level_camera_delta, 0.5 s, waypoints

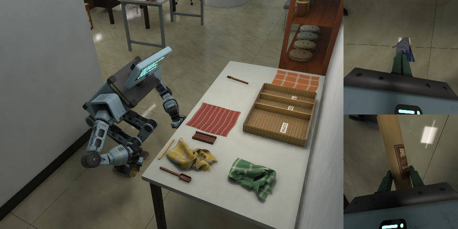R -367 1500 1370, -15 98 8, 98 17 -13, 44. L -17 1482 1734, 31 94 -16, -61 7 -79, 2. Base. Camera 1825, -4 60 80, 100 7 0

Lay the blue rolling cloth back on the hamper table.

R501450500500500499494 L501450500500500499501
